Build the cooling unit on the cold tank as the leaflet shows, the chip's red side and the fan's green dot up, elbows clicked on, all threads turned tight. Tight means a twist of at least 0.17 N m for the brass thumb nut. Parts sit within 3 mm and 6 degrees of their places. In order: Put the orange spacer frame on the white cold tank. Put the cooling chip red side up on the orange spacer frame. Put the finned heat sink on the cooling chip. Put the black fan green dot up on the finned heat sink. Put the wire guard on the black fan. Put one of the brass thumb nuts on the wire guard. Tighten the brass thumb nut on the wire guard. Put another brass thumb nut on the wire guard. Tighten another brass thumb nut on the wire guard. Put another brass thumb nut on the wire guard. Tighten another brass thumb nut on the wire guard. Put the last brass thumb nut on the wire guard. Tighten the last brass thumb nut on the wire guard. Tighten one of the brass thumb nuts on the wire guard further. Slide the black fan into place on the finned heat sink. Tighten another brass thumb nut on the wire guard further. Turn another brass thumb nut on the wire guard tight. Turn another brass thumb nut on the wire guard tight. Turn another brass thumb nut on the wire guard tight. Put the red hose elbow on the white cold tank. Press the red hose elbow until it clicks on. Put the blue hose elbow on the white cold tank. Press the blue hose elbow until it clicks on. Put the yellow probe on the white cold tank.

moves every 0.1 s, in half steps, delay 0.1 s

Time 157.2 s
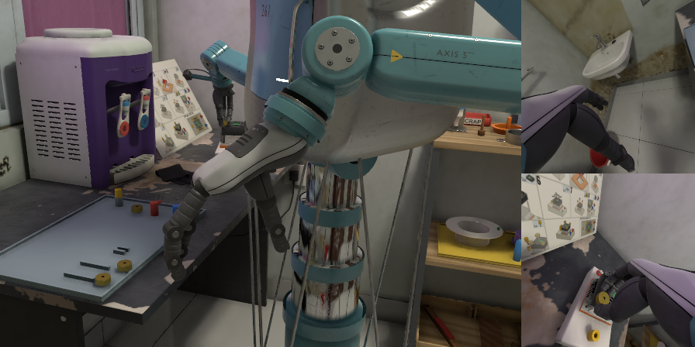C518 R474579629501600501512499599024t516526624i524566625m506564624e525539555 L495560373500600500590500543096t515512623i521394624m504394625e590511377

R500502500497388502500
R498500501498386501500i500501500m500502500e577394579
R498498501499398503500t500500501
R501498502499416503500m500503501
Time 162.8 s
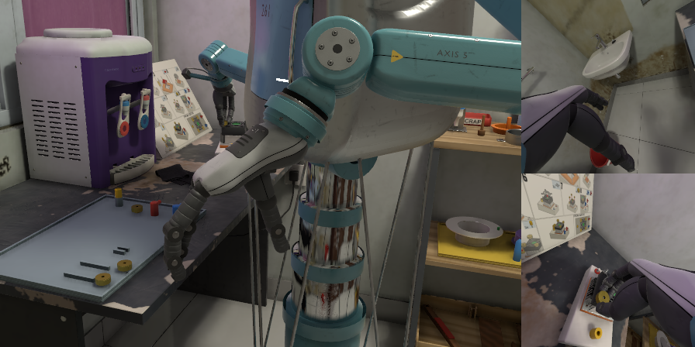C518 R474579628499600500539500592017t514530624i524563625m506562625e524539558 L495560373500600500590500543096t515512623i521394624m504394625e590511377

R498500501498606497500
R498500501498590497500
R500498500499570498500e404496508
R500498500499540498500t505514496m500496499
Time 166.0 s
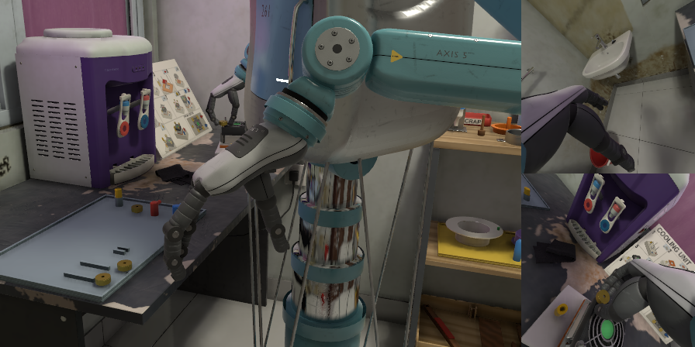C518 R474580629501600500400501501026t515526625i523567625m506567625e547504586 L495560373500600500590500543096t515512623i521394624m504394625e590512377

R497500499500394500500
R497500499500394500500
R497500499500394500500
R499500498500394500500
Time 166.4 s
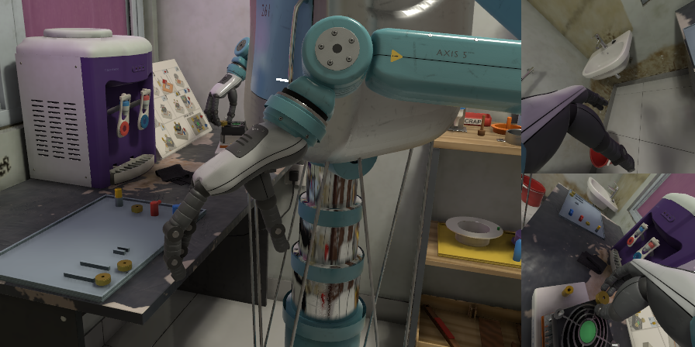C518 R473580629499600500427500432026t515526625i523567625m506567625e531510593 L495560373500600500590500543096t515512623i521394624m504394625e590511377

R500500500501394497500
R500500500501394497500
R500500500502394499500e428472528
R500500500502398499500
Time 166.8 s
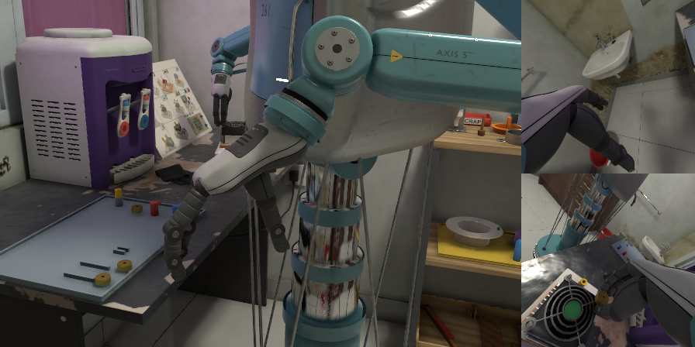C518 R473580628499600499496499400026t515526625i523567625m506567625e512506603 L495560373500600500590500543096t515512623i521394624m504394625e590511377

R502500499502412499500
R500498500502432499500
R500500500499462498500
R500500500499486498500
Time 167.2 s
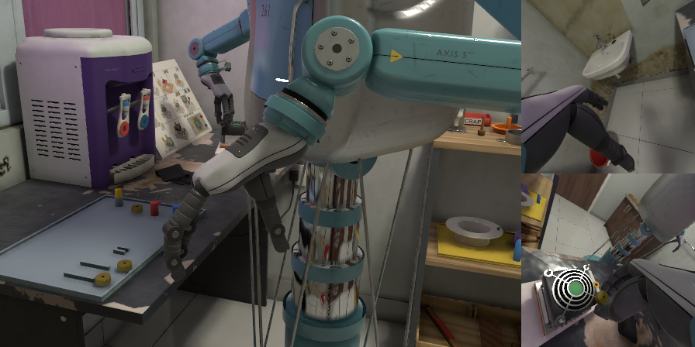C518 R473579628500600500552500415026t515526625i523567625m506567625e503501606 L495560373500600500590500543096t515512623i521394624m504394625e590511377

R500500500
hold
Rt500504500i500498500m500497500
R500500500500502500500t500506500i500496500m500495500
Rt500506500i500496500
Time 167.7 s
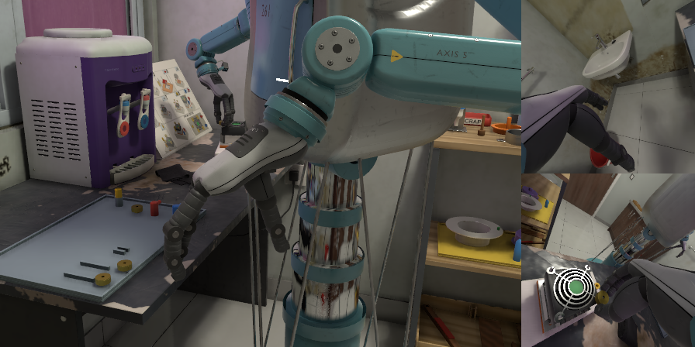C518 R473579628500600500555500416025t515527625i523567625m506567625e502501606 L495560373500600500590500543096t515512623i521394624m504394625e590511377

R500500500500502500500t500501499i500496500m500495500
Rt501507498i500498499m500498499
R500502500500504500500t502518494i499493498m500494497
R500502500500506500500t503528490i498489496m499491495
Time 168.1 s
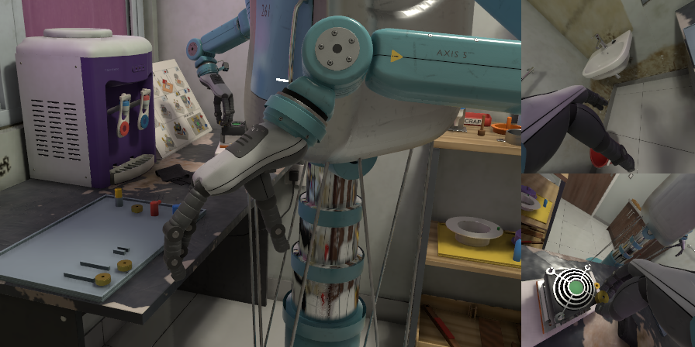C518 R473579628500600500554500416019t515529625i524564626m506562625e503501606 L495560373500600500590500543096t515512623i521394624m504394625e590511377

R502500499500510500500t504529488i498487495m499490495
R502500499500516500500t504528489i498486495
R501500497500524500500t505527489
R501498497500536500500
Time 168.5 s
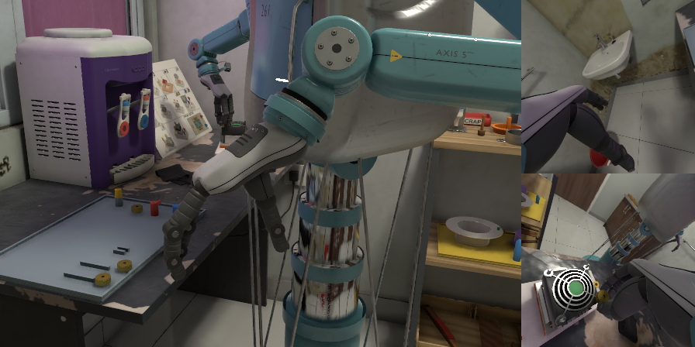C518 R473580628500600500547500412015t513532624i524564625m506560624e503502606 L495560373500600500590500543096t515512623i521394624m504394625e590511377

R502500499500560500500t506527489
R502500499500580500500
R502500499500588500500e553512486
R502500499500590500500
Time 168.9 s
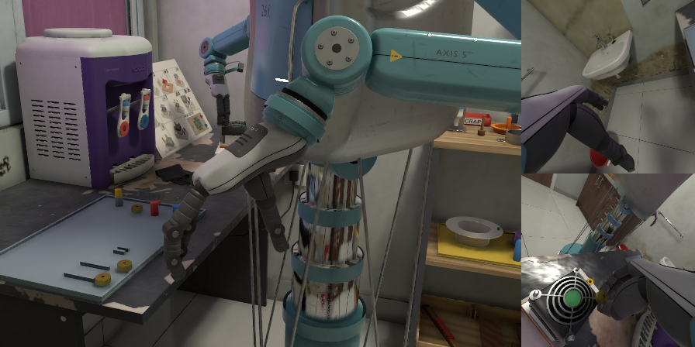C518 R473580629500600500508500400014t513532624i524564625m506560623e508504604 L495560373500600500590500543096t515512623i521394624m504394625e590511377

R502500499500592500500
R501500497498592501500t508527489m500492497
R501500497498592501500
R501500497500592500500e584512453
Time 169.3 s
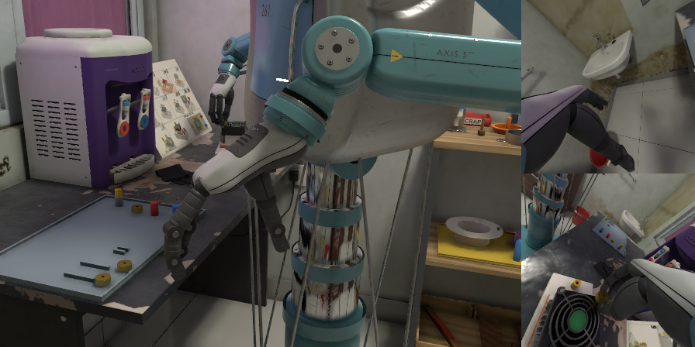C518 R473580629501600500445501416014t512532624i524563625m506560623e522507599 L495560373500600500590500543096t515512623i521394624m504394625e590511377

R501502497501590502500
R500502496499590503500e570524435
R500502496499592503500e559534428
R500502496498592501500
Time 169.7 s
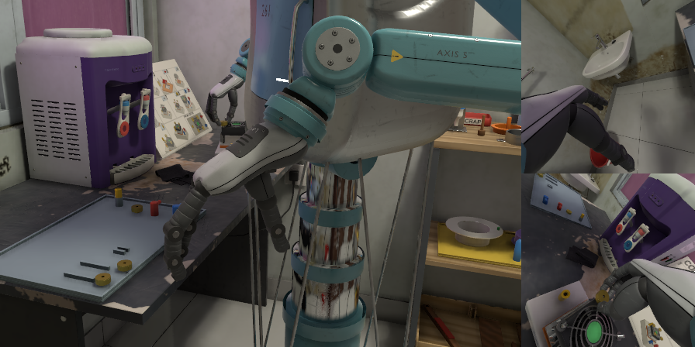C518 R473580629501600500405501468014t513532624i524563625m506560624e538511588 L495560373500600500590500543096t515512623i521394624m504394625e590511377

R500502496500592500500e543520436
R500502496500590500500
R500502496501590502500t509527489i497485495e511544430
R498502497501588502500
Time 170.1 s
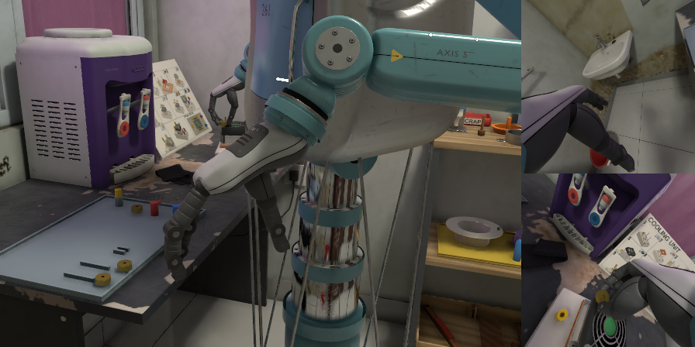C518 R474580629501600500406501533014t512533624i524564625m506560624e547515575 L495560373500600500590500543096t515512623i521394624m504394625e590511377

R498502497501578502500e482554441
R498502497501562502500e483534466
R497502499501536502500
Rt512527489
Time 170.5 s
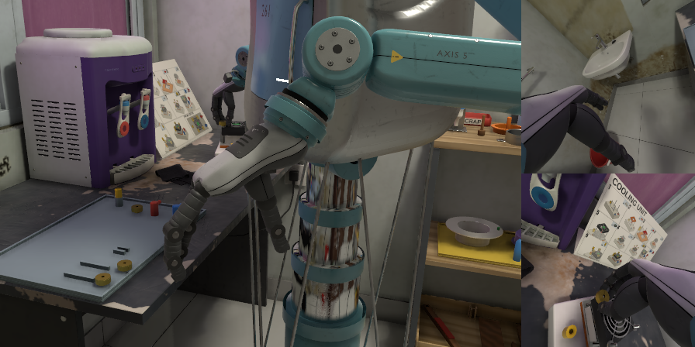C518 R474580629500600500437500578014t512533624i524564625m506560624e545525564 L495560373500600500590500543096t515512623i521394624m504394625e590512377

hold
hold
R494502499500516500500e493506500
R492502498498532501500t512527489i497483494m500494498e486512497
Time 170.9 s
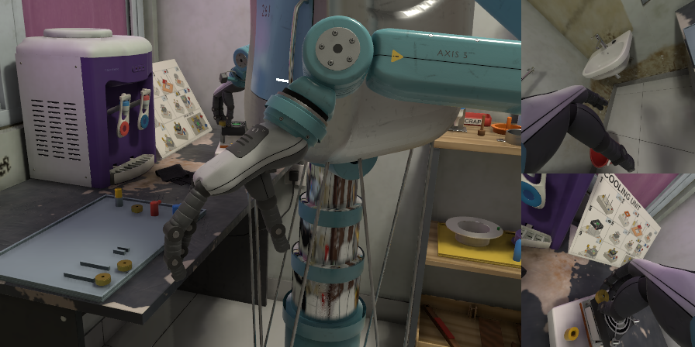C518 R475580629500600501441500581013t512533624i524564625m506559623e544526563 L495560373500600500590500543096t515512623i521394624m504394625e590511377

R490500495498542501500e480514498
R492502495500548500500i497481493m500499499e471522492
R493502497500550500500e461534482
R493502497500550500500t513523490m500501500
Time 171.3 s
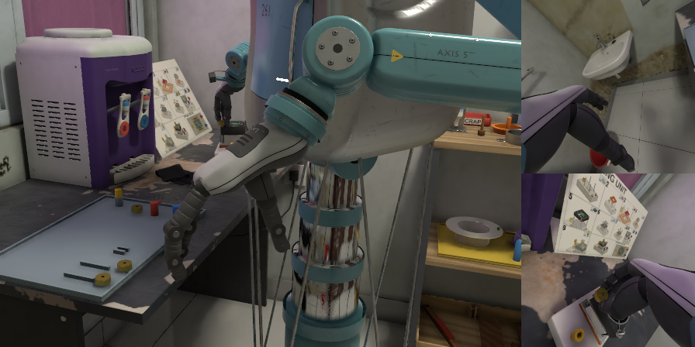C518 R474580629500600500466500594009t512536623i525565625m506554622e541529562 L495560373500600500590500543096t515512623i521394624m504394625e590511377

R492502498500542500500t512521491i496479492m500495498
R493502497500532500500t504518492i497484495
R496502498500520500500
Rt506516494i497485496m500497499
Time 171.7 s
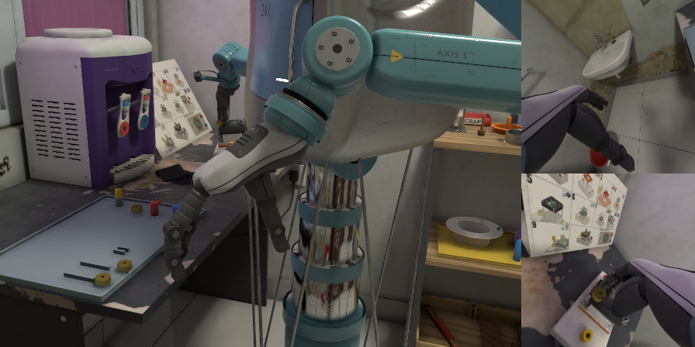C518 R474580629500600500496500600001t511543621i525564625m506553621e533535558 L495560373500600500590500543096t515512623i521394624m504394625e590511377

Rt507513496i497487497m500498500
Rt507509497i497489497m500499500
R493500497t507507498i497490497m500500501
R493494497t507503500i498492498m500501501
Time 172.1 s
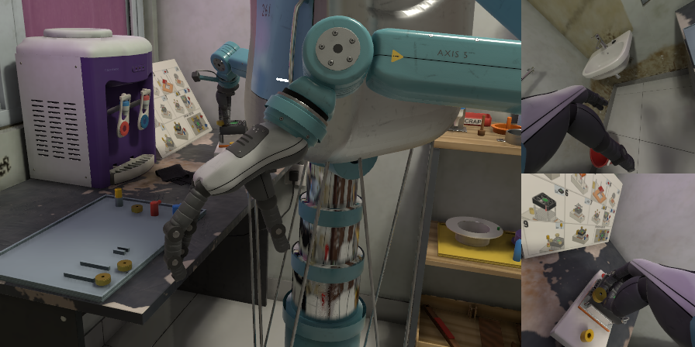C518 R474580629500600500499500600001t509543621i525564626m506554622e532536558 L495560373500600500590500543096t515512623i521394624m504394625e590511377

R493486497t506495502i499495499m500505502
R494480499t506490502i499497499m501507502
R494476499t505490502
R493478500t505492501
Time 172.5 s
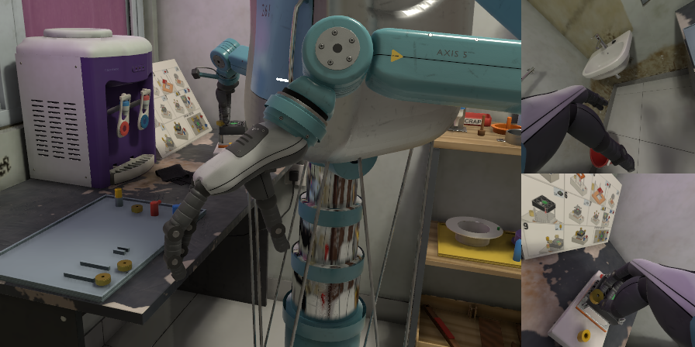C518 R474577628500600500499500600010t512536623i524563626m506559624e532536558 L495560373500600500590500543096t515512623i521394624m504394625e590511377

R497486499t502496501
R498492501498500501500t500499500
Rt499501500
hold
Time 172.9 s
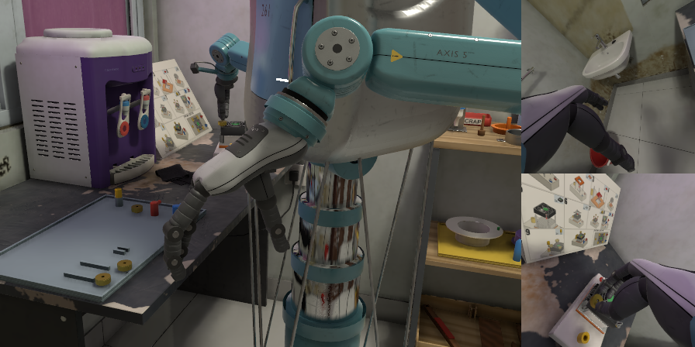C518 R473575628500600499499501600016t515531624i524561625m507561625e532535559 L495560373500600500590500543096t515512623i521394624m504394625e590511377

hold
Rt500494500i500507500m500507500
Rt500492500i500508500m500509500
hold
hold
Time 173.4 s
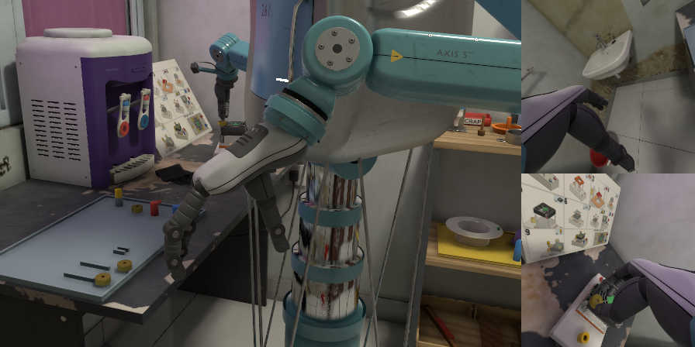C518 R474575628500600499499501600027t515526624i524567625m507568625e532535559 L495560373500600500590500543096t515512623i521394624m504394625e590511377

hold
hold
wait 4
R499512498502500499500
R497522499
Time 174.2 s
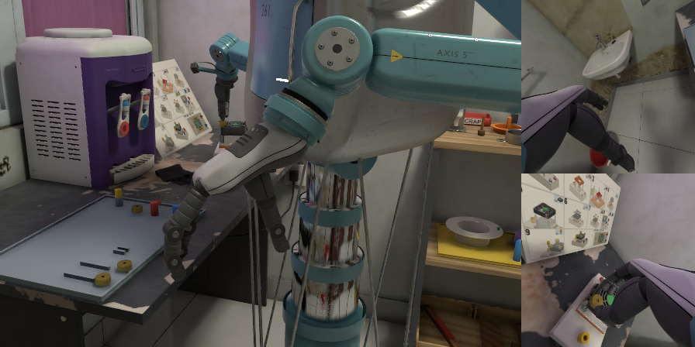C518 R474575628500600500499500600031t515524624i524569625m507570625e532535559 L495560373500600500590500543096t515512623i521394624m504394625e590511377

R497524499
R498518501
R500510500
hold
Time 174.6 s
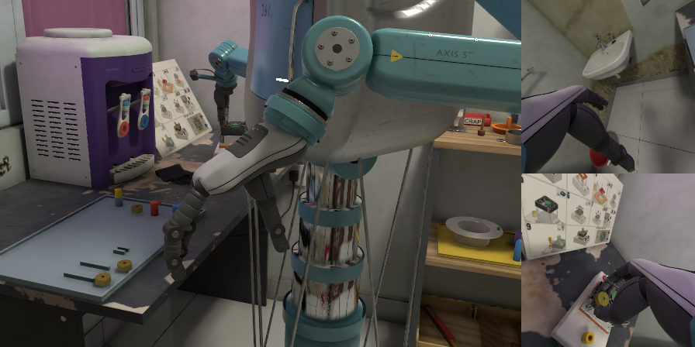C518 R473579628500600500499500600031t515524624i524569625m507570625e531536558 L495560373500600500590500543096t515512623i521394624m504394625e590511377

hold
hold
R500500500500498500500t500501500
R503500501t501508499i500497500m499497500
R503500501500498500500t500502500i500499500m500498500
